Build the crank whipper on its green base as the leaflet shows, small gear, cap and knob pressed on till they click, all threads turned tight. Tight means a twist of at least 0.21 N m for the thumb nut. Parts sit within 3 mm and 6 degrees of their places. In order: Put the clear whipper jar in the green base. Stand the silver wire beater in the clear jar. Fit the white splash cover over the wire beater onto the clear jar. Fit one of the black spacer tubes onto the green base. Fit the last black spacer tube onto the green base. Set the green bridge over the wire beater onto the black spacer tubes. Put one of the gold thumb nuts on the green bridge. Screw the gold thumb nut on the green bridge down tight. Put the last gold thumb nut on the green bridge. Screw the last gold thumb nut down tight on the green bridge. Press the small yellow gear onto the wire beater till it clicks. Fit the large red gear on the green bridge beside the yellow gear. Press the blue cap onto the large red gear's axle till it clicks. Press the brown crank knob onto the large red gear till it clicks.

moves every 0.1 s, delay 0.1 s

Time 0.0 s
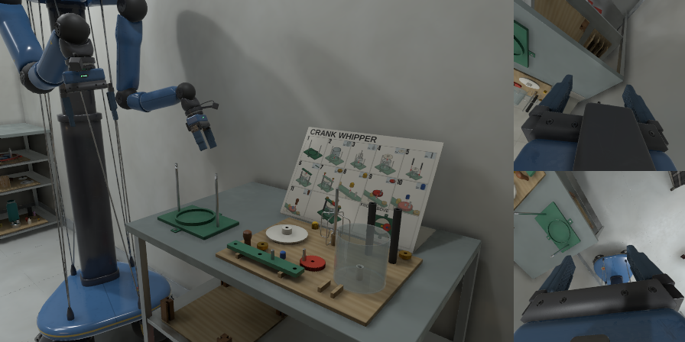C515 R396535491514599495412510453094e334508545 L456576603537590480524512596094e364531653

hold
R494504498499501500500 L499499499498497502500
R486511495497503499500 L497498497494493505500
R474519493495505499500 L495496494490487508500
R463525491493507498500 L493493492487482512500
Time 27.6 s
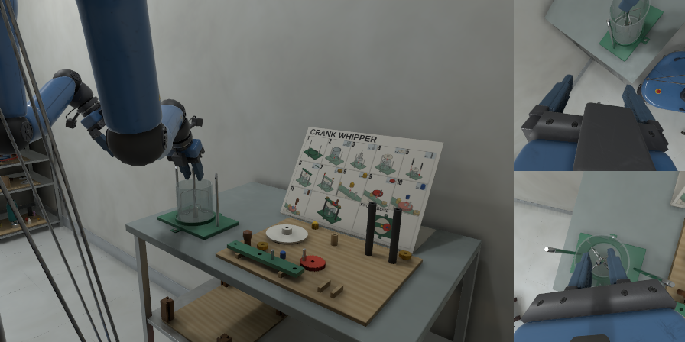C515 R456579515515586549596500471030e451530406 L401558529555581519480535408094e370533441

hold
hold
hold
hold
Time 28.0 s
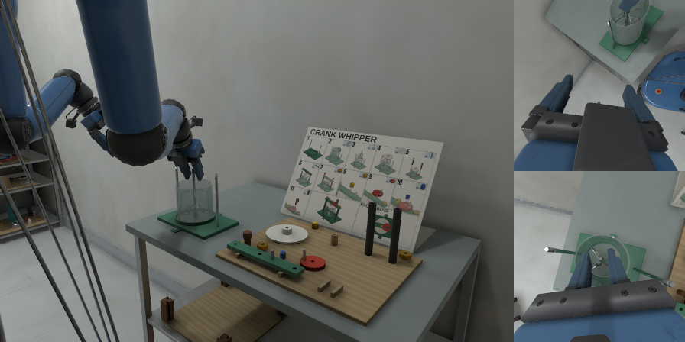C515 R456579515515586549596500471030e451530406 L401558529555581519480535408094e370533441

hold
R499491495
R498482489500501500500
R500473480500504500500
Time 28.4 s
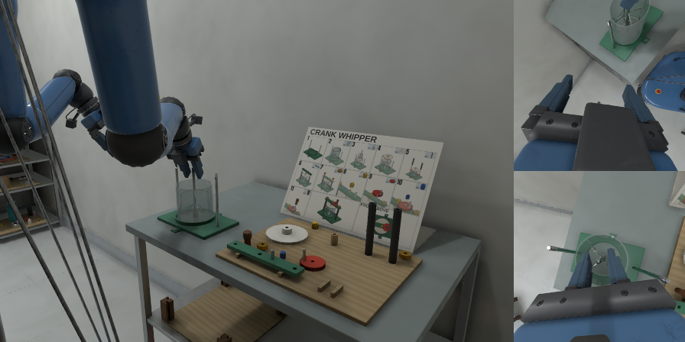C515 R456576514515586549596500471030e451530405 L401558529555581519480535408094e370533441

R506468472500506500522
R517471468500508500500
R528480466499511500500
R536491467499512500500
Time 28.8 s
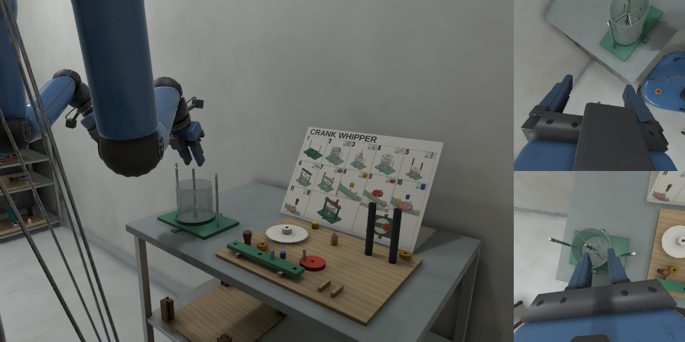C515 R460564501520586548592500461030e452532397 L401558529555581519480535408094e370533441

R541499469499512500500
R544506472500513500500
R545511475500513500500
R544515477499512500500
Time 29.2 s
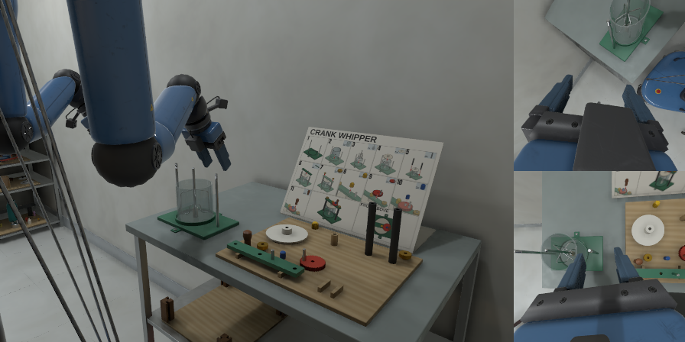C515 R479564488528586543583501445052e453533387 L401558529555581519480535408094e370533441

R544518479499511500500
R543522483499511499500
R542525486500511499500
R541528490500510500500
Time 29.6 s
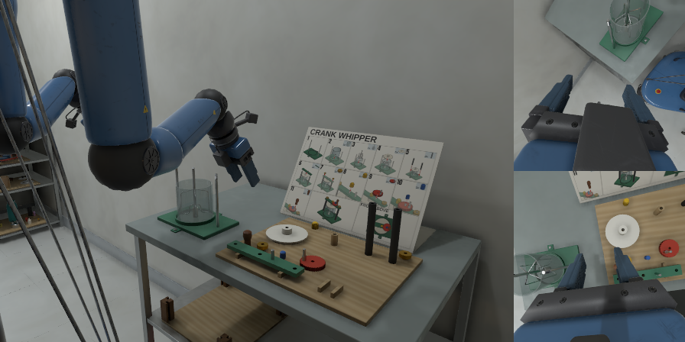C515 R498573480534587537573500431052e453533383 L401558529555581519480535408094e370533441

R539531493500509500500
R535534498500508500500
R530536502499507500500
R522530505499504499500
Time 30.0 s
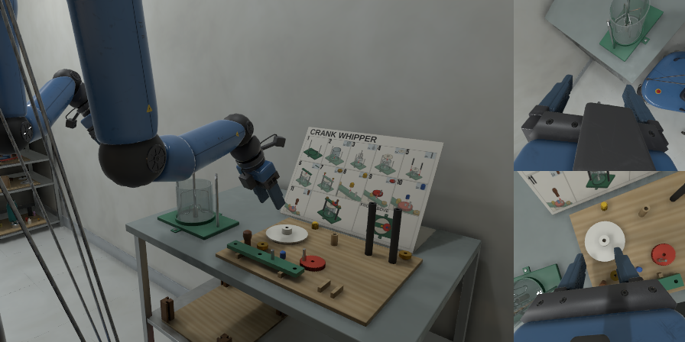C515 R515588478538587532563501422052e455533387 L401558529555581519480535408094e370533441

R513521506500502499500
R505511504
R501503501
hold
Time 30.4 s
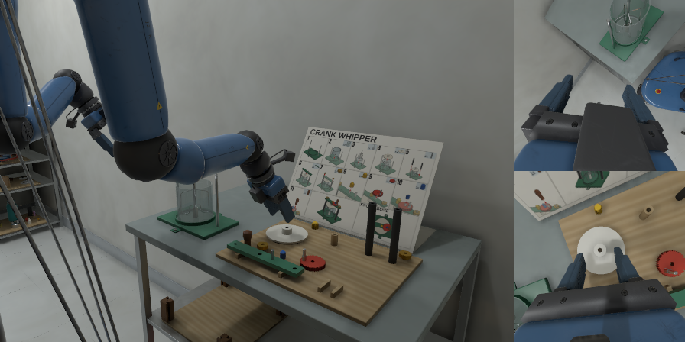C515 R520596480540587530561500420052e458532392 L401558529555581519480535408094e370533441

hold
R504508503
R508517506
R511522508
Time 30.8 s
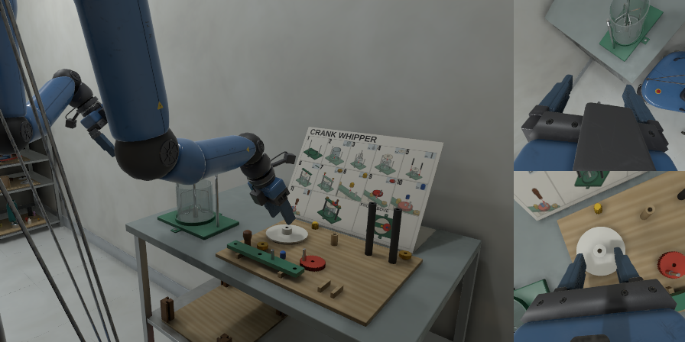C515 R521598480540587530561500420052e459532393 L401558529555581519480535408094e370533441

R510522508
R507515506
R503507502
hold
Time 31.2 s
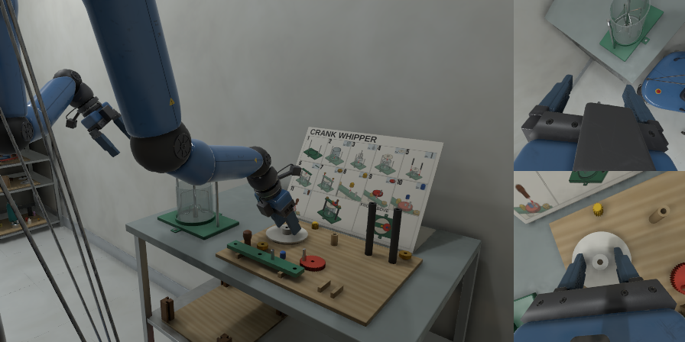C515 R525606483540587530561500420052e463531399 L401558529555581519480535408094e370533441

hold
R500499500500500500460
R500500500500500500460
R500500500500500500460
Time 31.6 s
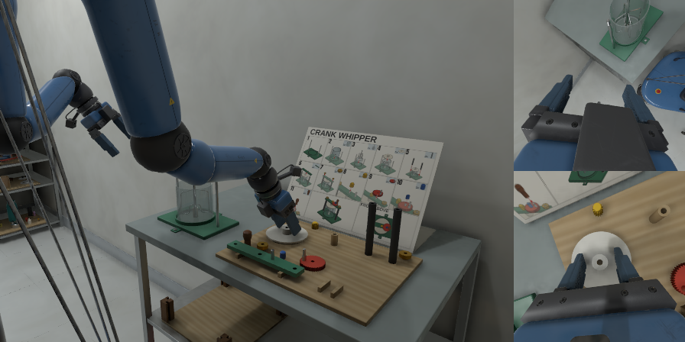C515 R525606483540587530561500420052e463531400 L401558529555581519480535408094e370533441

R500500500500500500460
R500500500500500500466
hold
hold
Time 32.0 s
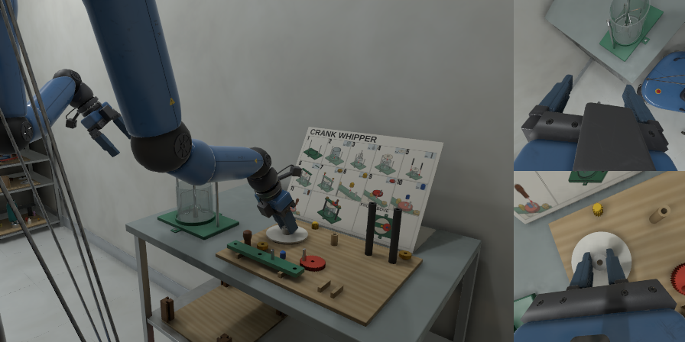C515 R525606483540587530561500420026e463531400 L401558529555581519480535408094e370533441

hold
R499490500
R498478501
R494465503500497500500
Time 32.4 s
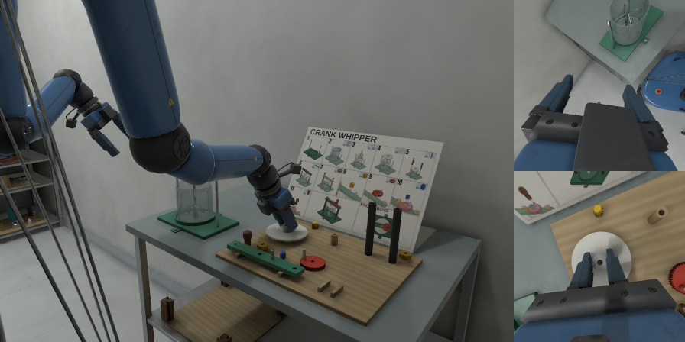C515 R524603483540587530561500420026e463531399 L401558529555581519480535408094e370533441

R489457506500495500500
R482455509500494500500
R476457512500493500500
R471460515500492500500
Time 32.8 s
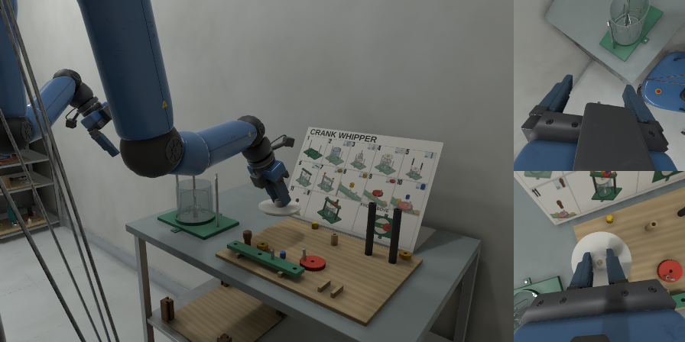C515 R518585486537587533567500425026e460532396 L401558529555581519480535408094e370533441

R468464516500492500500
R465467517500492500500
R463469518500491500500
R462471519500491501500
